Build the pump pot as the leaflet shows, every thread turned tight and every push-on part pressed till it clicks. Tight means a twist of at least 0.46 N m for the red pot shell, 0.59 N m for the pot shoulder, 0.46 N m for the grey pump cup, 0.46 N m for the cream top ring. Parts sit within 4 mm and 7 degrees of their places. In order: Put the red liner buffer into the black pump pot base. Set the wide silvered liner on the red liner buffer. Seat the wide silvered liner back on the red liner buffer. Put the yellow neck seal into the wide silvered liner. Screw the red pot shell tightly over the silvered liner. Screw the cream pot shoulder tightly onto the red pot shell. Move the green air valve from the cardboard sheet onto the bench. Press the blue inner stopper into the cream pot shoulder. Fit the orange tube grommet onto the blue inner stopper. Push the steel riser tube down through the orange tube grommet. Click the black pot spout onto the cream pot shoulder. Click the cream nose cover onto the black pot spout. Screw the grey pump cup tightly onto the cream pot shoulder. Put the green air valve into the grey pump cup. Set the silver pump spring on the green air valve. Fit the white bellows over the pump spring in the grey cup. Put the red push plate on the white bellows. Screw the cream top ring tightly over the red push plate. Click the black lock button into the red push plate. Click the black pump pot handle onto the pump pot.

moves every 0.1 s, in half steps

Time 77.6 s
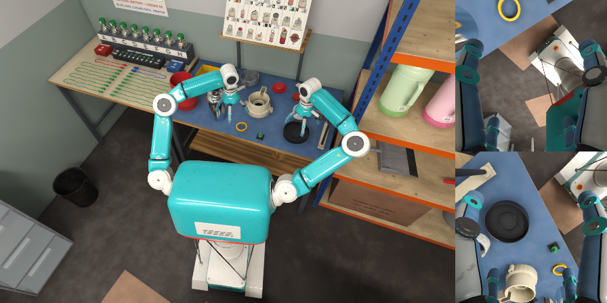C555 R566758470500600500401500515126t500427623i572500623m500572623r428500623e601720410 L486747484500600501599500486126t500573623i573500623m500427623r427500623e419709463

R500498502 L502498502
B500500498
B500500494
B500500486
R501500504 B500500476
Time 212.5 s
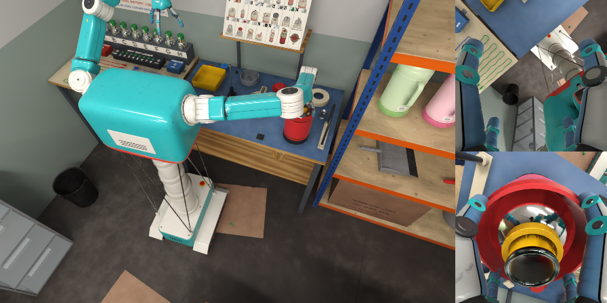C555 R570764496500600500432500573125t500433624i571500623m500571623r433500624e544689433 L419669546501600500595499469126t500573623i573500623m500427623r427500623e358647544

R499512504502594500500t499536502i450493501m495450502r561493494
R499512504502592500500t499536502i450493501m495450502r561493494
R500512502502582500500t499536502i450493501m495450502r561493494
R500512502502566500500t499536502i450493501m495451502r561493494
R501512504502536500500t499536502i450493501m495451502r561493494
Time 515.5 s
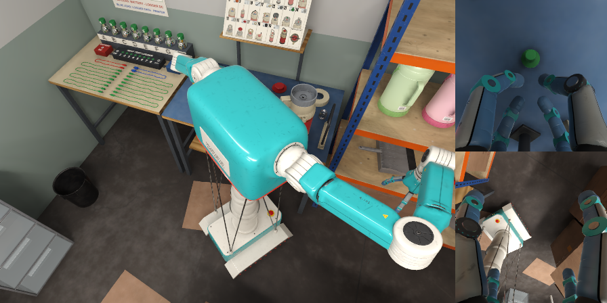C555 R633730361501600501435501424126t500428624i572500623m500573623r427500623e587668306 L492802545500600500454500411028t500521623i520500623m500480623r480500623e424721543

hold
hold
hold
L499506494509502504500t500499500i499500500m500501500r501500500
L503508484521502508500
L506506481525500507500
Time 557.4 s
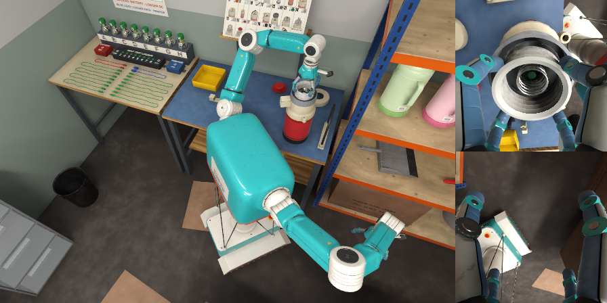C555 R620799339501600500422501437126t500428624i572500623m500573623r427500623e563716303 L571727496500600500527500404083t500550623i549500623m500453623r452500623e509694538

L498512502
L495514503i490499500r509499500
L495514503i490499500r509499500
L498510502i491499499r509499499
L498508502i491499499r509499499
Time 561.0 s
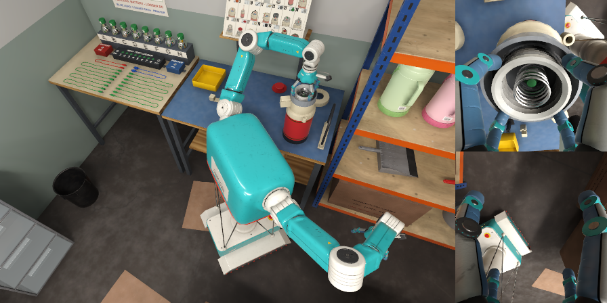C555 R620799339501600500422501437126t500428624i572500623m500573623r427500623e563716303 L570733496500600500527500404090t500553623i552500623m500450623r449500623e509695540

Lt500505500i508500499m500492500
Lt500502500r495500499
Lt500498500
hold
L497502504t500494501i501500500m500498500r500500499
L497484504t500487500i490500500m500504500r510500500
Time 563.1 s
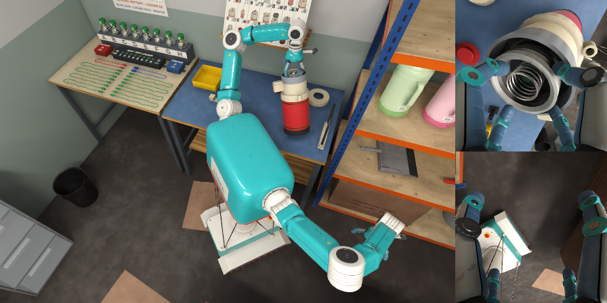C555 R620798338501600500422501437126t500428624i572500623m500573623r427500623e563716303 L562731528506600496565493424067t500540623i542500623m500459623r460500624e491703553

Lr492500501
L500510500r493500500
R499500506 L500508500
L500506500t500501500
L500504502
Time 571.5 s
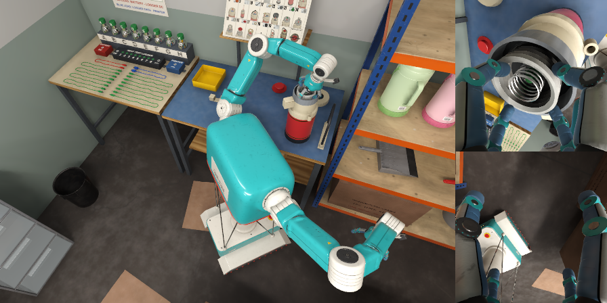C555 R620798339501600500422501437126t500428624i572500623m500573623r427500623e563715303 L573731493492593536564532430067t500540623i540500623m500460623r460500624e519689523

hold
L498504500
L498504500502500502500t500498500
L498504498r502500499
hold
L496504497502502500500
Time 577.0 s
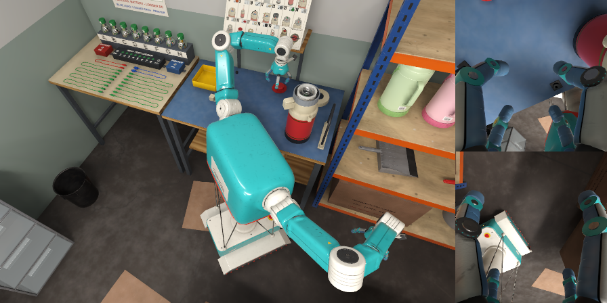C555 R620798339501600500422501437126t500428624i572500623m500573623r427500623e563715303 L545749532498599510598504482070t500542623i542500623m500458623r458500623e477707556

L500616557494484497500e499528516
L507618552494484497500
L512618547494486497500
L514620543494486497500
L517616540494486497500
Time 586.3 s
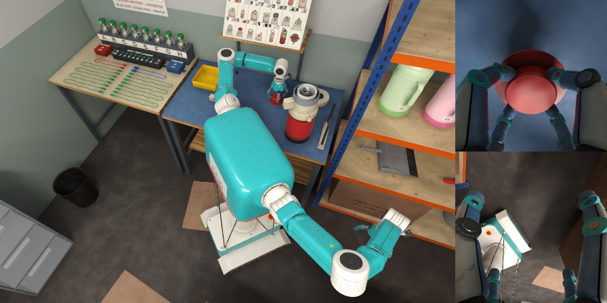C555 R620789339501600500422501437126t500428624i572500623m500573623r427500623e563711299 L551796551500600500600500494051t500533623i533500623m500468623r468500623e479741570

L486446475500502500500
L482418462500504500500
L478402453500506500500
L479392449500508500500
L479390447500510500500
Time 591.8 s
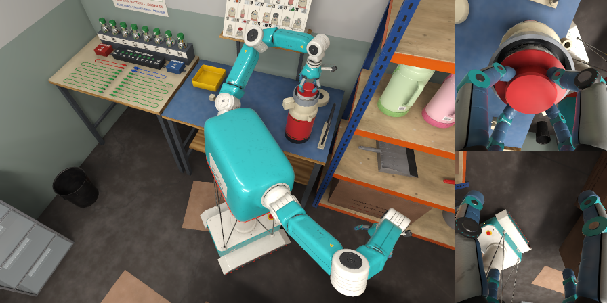C555 R620789339501600500422501437126t500428624i572500623m500573623r427500623e563711300 L574727496500600500560500420051t500533623i533500623m500468623r468500623e516694542

L498508502m502524490
L498508502m502524490
L497510504m502524491
L498502502m502524491
Lm502524491
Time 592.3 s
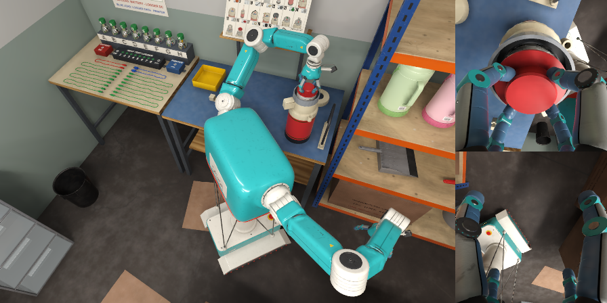C555 R620789339501600500422501437126t500428624i572500623m500573623r427500623e563711300 L574728496500600500560500420051t500533623i533500623m500468623r468500623e516694542

Lm502524491
Lm502524491
L497502504m502524491
Lm502524491
Lt500487496i481500494m502519494r519500494
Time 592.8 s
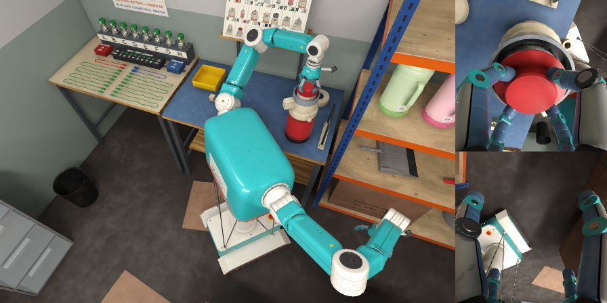C555 R620789339501600500422501437126t500428624i572500623m500573623r427500623e563711300 L574728496500600500560500420051t500533623i533500623m500468623r468500623e516694542

Lt500496499i493500499m501507499r507500499
Lt500501500i501500500m500499500r499500500
Lt500502500i502500500m500498500r498500500
Lt500503500i503500500m500497500r497500500
Lt500504500i504500500m500496500r497500500
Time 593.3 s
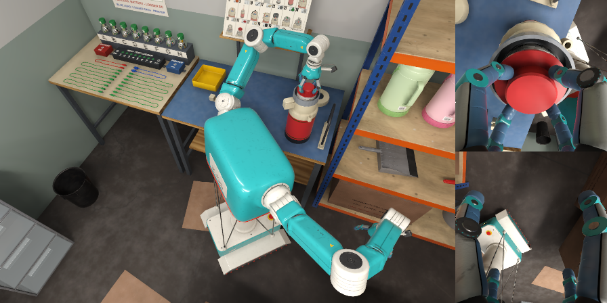C555 R620789339501600500422501437126t500428624i572500623m500573623r427500623e563711300 L574728496500600500560500420058t500536623i536500623m500465623r465500623e516694542

Lt500505500i505500500m500494500r494500500
hold
Li503500500
hold
hold
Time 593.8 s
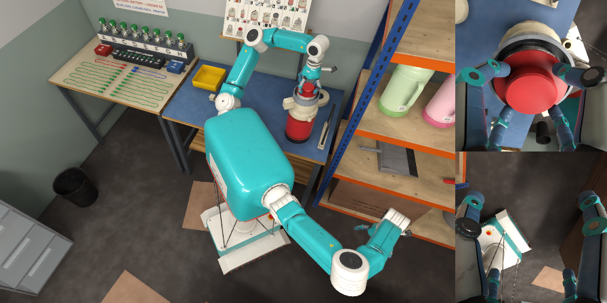C555 R620789339501600500422501437126t500428624i572500623m500573623r427500623e563711300 L574728496500600500560500420067t500540623i540500623m500460623r460500623e516694542

hold
L498476502
L499452504500498500500t500505500i505500500m500496500r496500500
L506446513500486500500t500513500i513500500m500487500r487500500
L515456529500472500500t500520500i521500500m500479500r480500500
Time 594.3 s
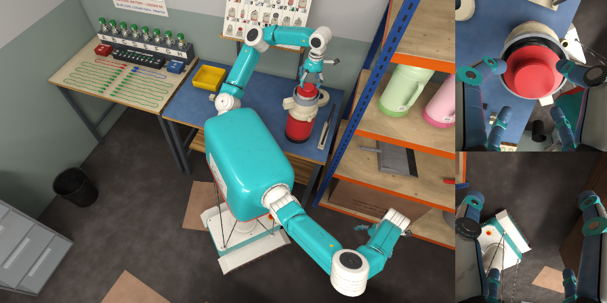C555 R620789339501600500422501437126t500428624i572500623m500573623r427500623e563711300 L575718498500600500565500424083t500549623i548500623m500452623r452500624e516692540

R499500504 L533474555500456500500t500525500i525500500m500474500r475500500
L551494578502444500500t500523498i527500496m500473496r473500496e523484464
L561520590502436500500t500518496i520500495m500480495r480500495e530492467
L564538593502434498500t500511497e541510475
L563558591502430498500t500506498i505500498e550526481
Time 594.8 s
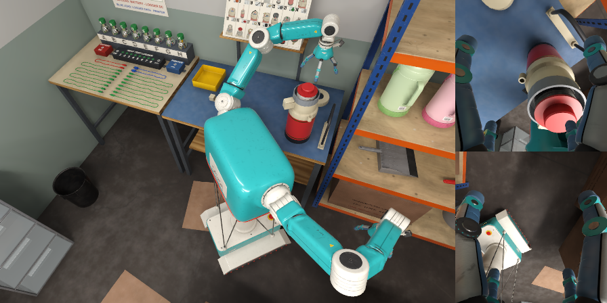C555 R620789339501600500422501437126t500428624i572500623m500573623r427500623e563711300 L590721519500600500596500471126t500579620i578500619m500421620r422500620e520692537

L562566586500426498500t500503498e553530479
L557566579500426498500t500501499
L550560574502430500500
L538546562502446500500t500499500
L525532543502468498500
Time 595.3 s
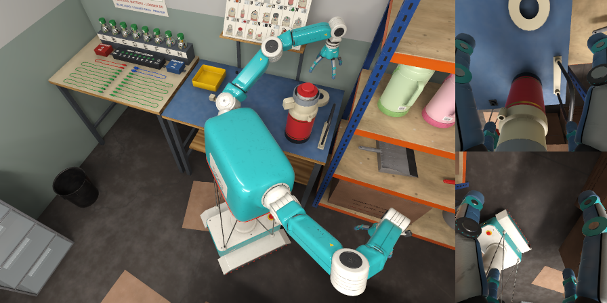C555 R620789339501600500422501437126t500428624i572500623m500573623r427500623e563711300 L604736538499600500595501530126t500580619i580500619m500420619r421500619e532702534

L510516522500486498500
L501506508
hold
hold
hold
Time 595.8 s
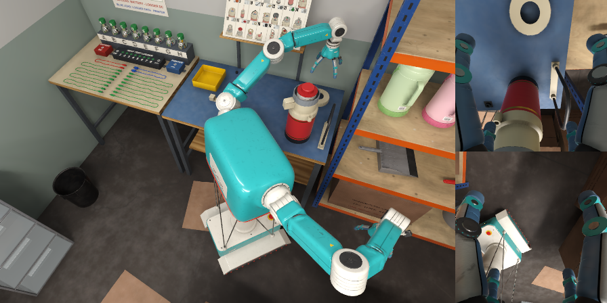C555 R620789339501600500422501437126t500428624i572500623m500573623r427500623e563711300 L605737540500600500594500533126t500579619i580500619m500420619r421500619e534704534

hold
L498500500
hold
hold
hold
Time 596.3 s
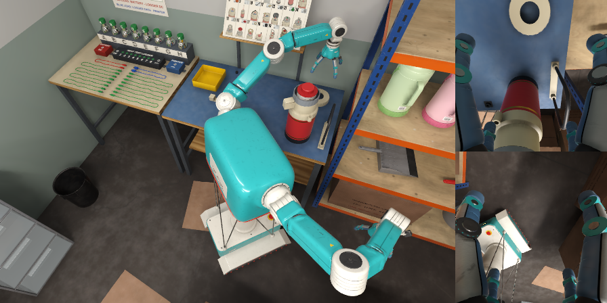C555 R620789339501600500422501437126t500428624i572500623m500573623r427500623e563711300 L605737540500600500594500533126t500579619i580500619m500420619r421500619e534704533

R499506504 L498508502
R499520504e504516503 L498522502e513526494
R499536504e503524507 L498540502e516550501
R499544504e502528511 L497548504e516558503
R499536504e500522510 L498536502e514548501
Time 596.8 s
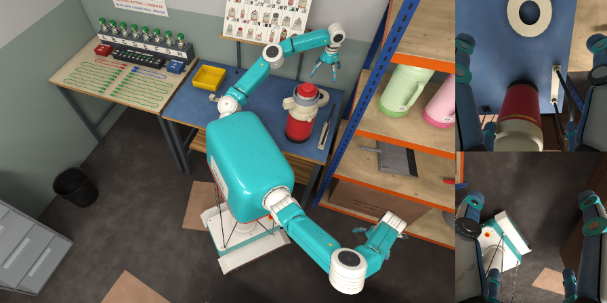C555 R620797339500600500422500437126t500428624i572500623m500573623r427500623e563715301 L606746540500600500594500533126t500579619i580500619m500420619r421500619e535713537

R497522504e501514508 L494520499e513534496
Le512514492
hold
hold
hold
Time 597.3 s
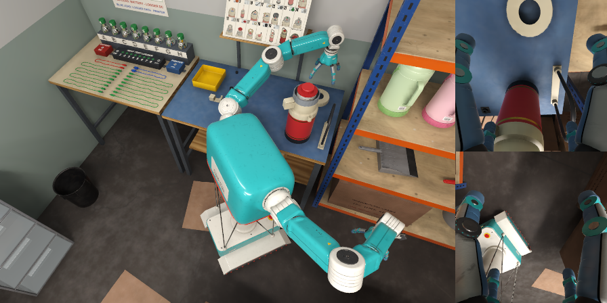C555 R620799339501600500422501437126t500428624i572500623m500573623r427500623e563716302 L605747540500600500594500533126t500579619i580500619m500420619r421500619e535718539

hold
L501524494500488500500
L509550485500474500500
L514578480500460500500
L520594477500446500500
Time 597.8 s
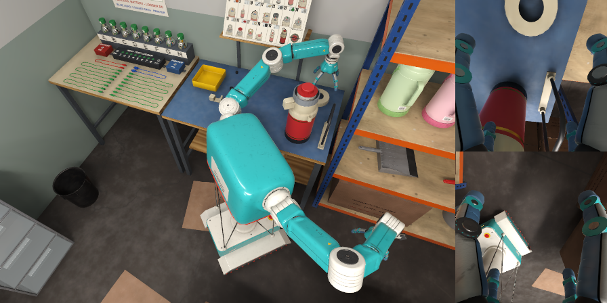C555 R620799339501600500422501437126t500428624i572500623m500573623r427500623e563716302 L608759536500600500584500554126t500579619i580500619m500420619r421500619e535722541

L526604482500434500500
L530606491500428500500
L533600518500428500500
L535588545500434498500
L527568566502448498500
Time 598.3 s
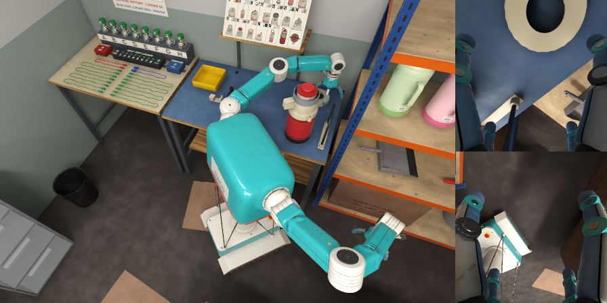C555 R620799339501600500422501437126t500428624i572500623m500573623r427500623e563716302 L617785541500600500536500593126t500579619i580500619m500420619r421500619e543735538

L514552580502460500500
L497546581500472500500
L477548579500482498500
L472546564500488498500
L479544539
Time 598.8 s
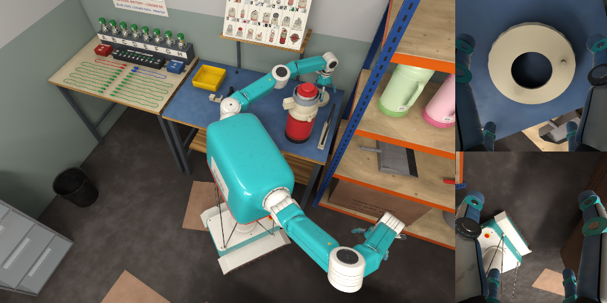C555 R620798339501600500422501437126t500428624i572500623m500573623r427500623e563716302 L615798560500600500515500599126t500579619i580500619m500420619r421500619e545746537

L491532515
hold
L497502504
hold
hold
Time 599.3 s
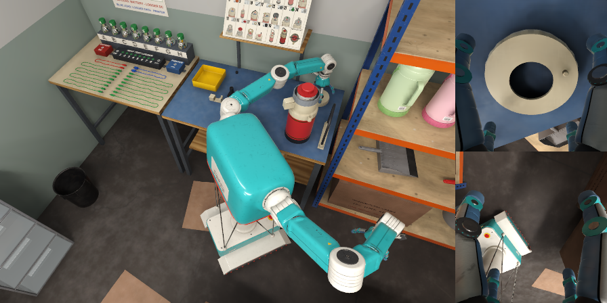C555 R620799339501600500422501437126t500428624i572500623m500573623r427500623e563716302 L614801561500600500516500599126t500579619i580500619m500420619r421500619e544747539

L500510502
L500526502m500501500
L500536500t500498501i496500502m500505502r503500502
L500536502t500488505i481500507m500520507r519500507
L500526502t500497501i494500502m500504502r505500502
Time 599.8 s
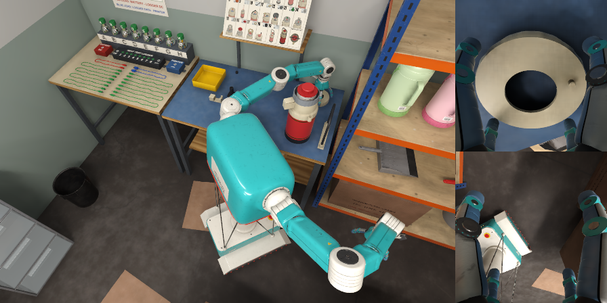C555 R620799339501600500422501437126t500428624i572500623m500573623r427500623e563716302 L614808561500600500516500599126t500573622i571500623m500430623r429500623e544751539

L498514502t500484505i477500506m500522506r523500506
Lt500505499i508500497m500491497r492500497
L500502502t500507498i506500499m500495499r495500499
Lt500495502i481500504m500518503r519500504
Lt500475506i456500502m500544502r544500502
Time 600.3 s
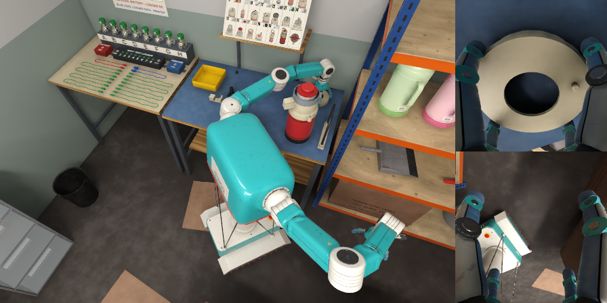C555 R620799339501600500422501437126t500428624i572500623m500573623r427500623e563716302 L614808560500600500516500599125t500572623i569500624m500433624r432500624e544752539

Lt500465506i444500496m500555496r555500496
Li446500495m500552495r554500495
Li446500495
Lr553500496
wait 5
L502502502
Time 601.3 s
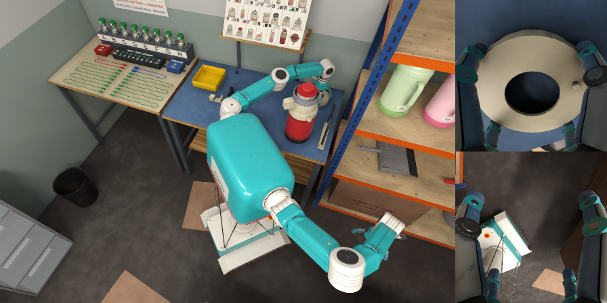C555 R620799339501600500422501437126t500428624i572500623m500573623r427500623e563716302 L614808561500600500516500599122t500570624i567500624m500435624r433500624e544752539

hold
L500502500
hold
hold
L500488500500498500500
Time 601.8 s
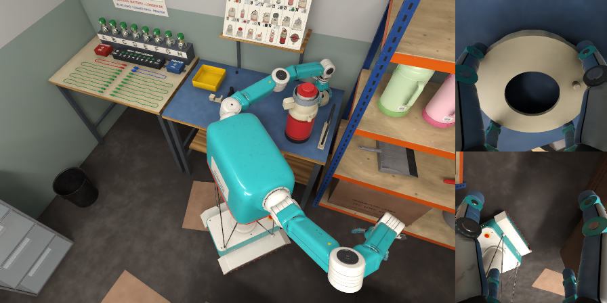C555 R620799339501600500422501437126t500428624i572500623m500573623r427500623e563716302 L614808560500600500515500599122t500570624i567500624m500435624r433500624e545752538

L503468496500494500500
L508446481500490500500
L517430462500486500500
L519412453500484500500t500471504
L518402444500484500500
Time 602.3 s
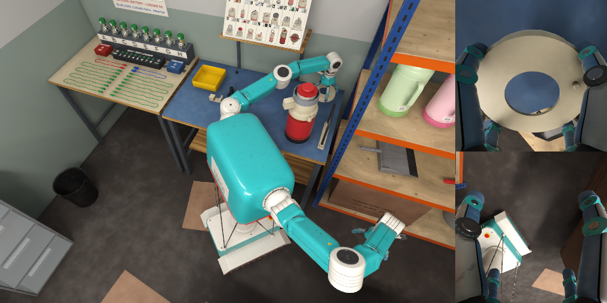C555 R620799339501600500422501437126t500428624i572500623m500573623r427500623e563716302 L618790552500600500504500600122t500570624i567500624m500435624r433500624e547743534

L510394447500482500500
L503390452500482500500
L491386460498484500500
L479384468498486500500
L468386476500486500500
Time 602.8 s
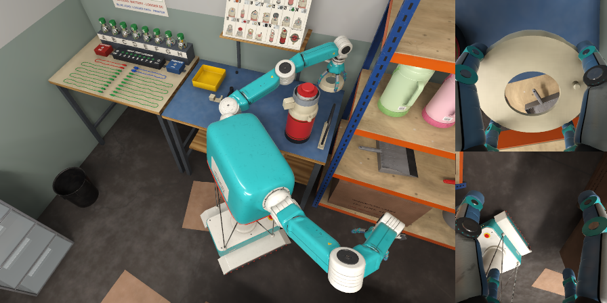C555 R620799339501600500422501437126t500428624i572500623m500573623r427500623e563716302 L617758540500600500488500599122t500570624i567500624m500435624r433500624e549728525

L459388478500486500500
L449390479500486500500
L442396475500486500500
L437402468500484500500
L432410459498484500500t500472504i446499495r554499495
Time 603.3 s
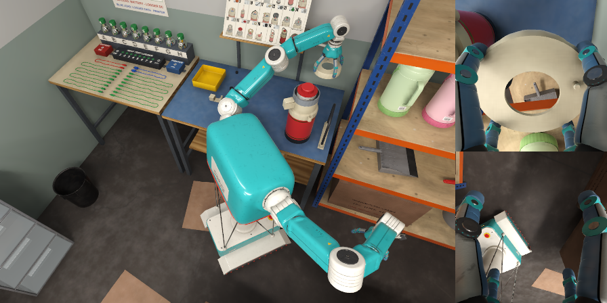C555 R620799339501600500422501437126t500428624i572500623m500573623r427500623e563716302 L603729532501600501474499597122t500570624i567500624m500435624r433500624e538711529

L427422444498482500500e444430496
L423438429500482502500e438424485
L424456417500480502500e442434483
L427470407498480502500e449444480
L432486406498480502500e456452474
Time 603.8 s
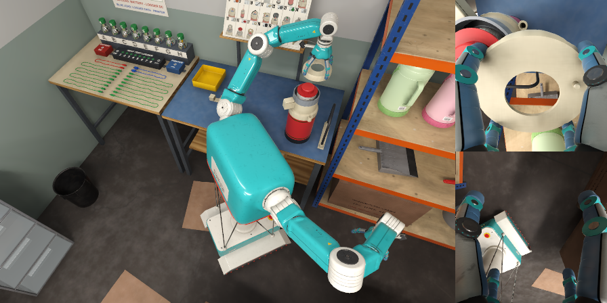C555 R620799339501600500422501437126t500428624i572500623m500573623r427500623e563716302 L584716511500600500458500591122t500570624i567500624m500435624r433500624e519694531

L436500407498482500500e467460472
L449512426498482500500
L466522451498484500500
L482520474i445499495r554499495
L492510490500498502500
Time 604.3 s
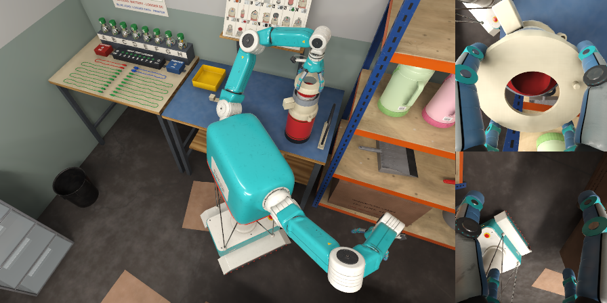C555 R620799339501600500422501437126t500428624i572500623m500573623r427500623e563716302 L574719495500600500447500585122t500570624i567500624m500435624r433500624e510689531

hold
hold
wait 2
L498502502
L498506502
L498510502
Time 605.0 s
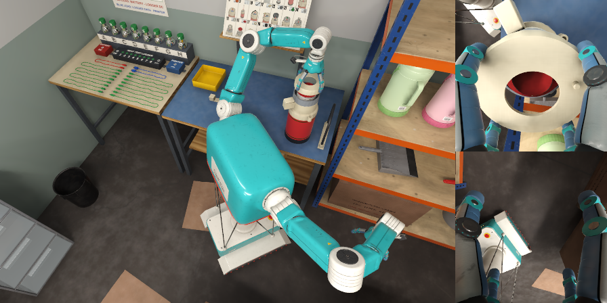C555 R620799339501600500422501437126t500428624i572500623m500573623r427500623e563716303 L574719495500600500447500585122t500570624i567500624m500435624r433500624e510689530

L498512502
L498512502t500473504i445499495m500552495r554499495
L497512504i445499495r555499495
L497512504i445499495r555499495
L498512502i445499495r555499495
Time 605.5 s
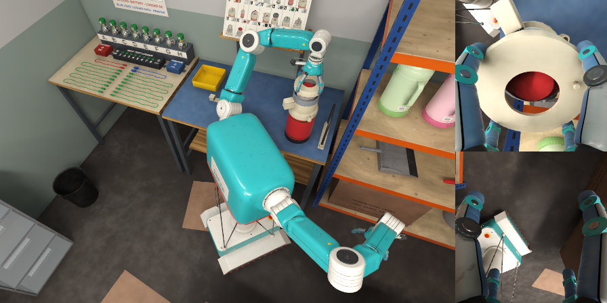C555 R620799339501600500422501437126t500428624i572500623m500573623r427500623e563716303 L574722495500600500447500585122t500570624i567500624m500435624r433500624e510690531

L498510502t500474504i444499495r555499495
L498510502i444499495r555499495
L498510502i444499495r555499495
L498512502i444499494r555499495
L497512504
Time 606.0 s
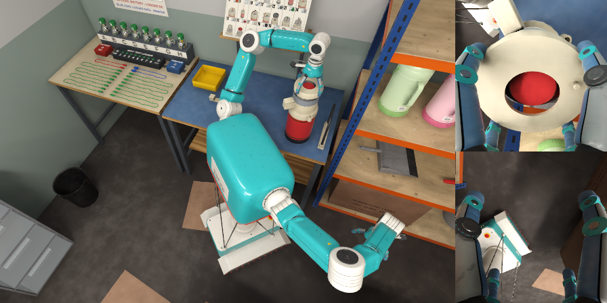C555 R620799339501600500422501437126t500428624i572500623m500573623r427500623e563716303 L574725495500600500447500585122t500570624i567500624m500435624r433500624e510690532

L495510503
L496508501
L498508502
L498510502
L498510502
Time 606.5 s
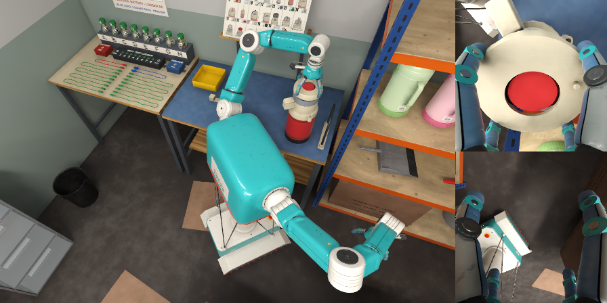C555 R620799339501600500422501437126t500428624i572500623m500573623r427500623e563716303 L574727495500600500447500585122t500570624i567500624m500435624r433500624e510691533

L498508502
L498508502
L495508503i444499494r555499495
L495508503t500475504i444499494r555499495
L498508502i444499494r555499495
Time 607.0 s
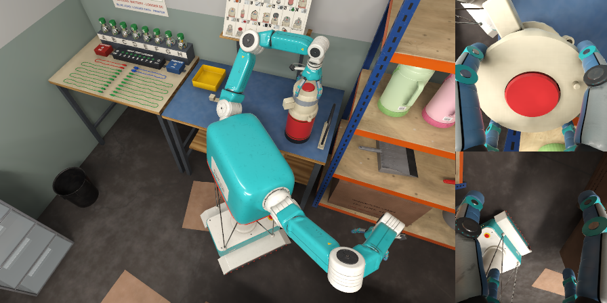C555 R620799339501600500422501437126t500428624i572500623m500573623r427500623e563716303 L574729495500600500447500585122t500570623i567500624m500435624r433500624e510691534

L498510502i444499494r555499495
L498510502i444499494r555499495
L498508502i444499494r555499495
L500512502
L499514504
L499502504
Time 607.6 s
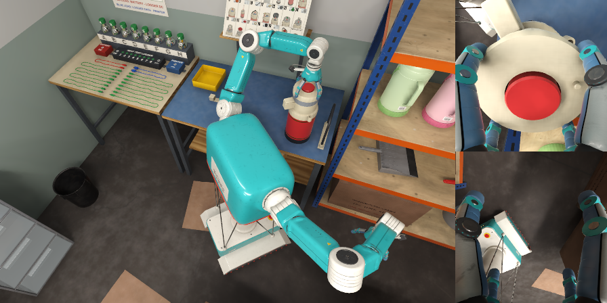C555 R620799339501600500422501437126t500428624i572500623m500573623r427500623e563716302 L574730495501600501447500585122t500571623i567500623m500436624r433500624e510691534

hold
hold
hold
hold
hold
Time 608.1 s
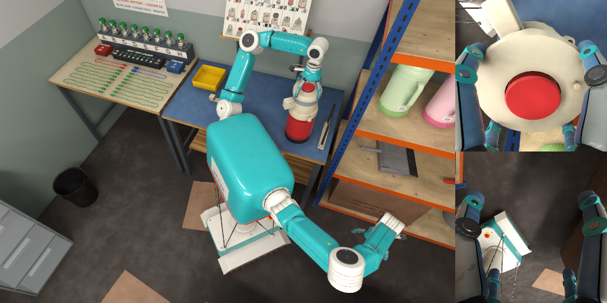C555 R620799339501600500422501437126t500428624i572500623m500573623r427500623e563716303 L574730495500600501447500585122t500571623i567500623m500435624r433500624e510691534

L500504502498512500500
L500508502498538500500
L500510502498564502500
L500510502498582502500
L499512504498590500500
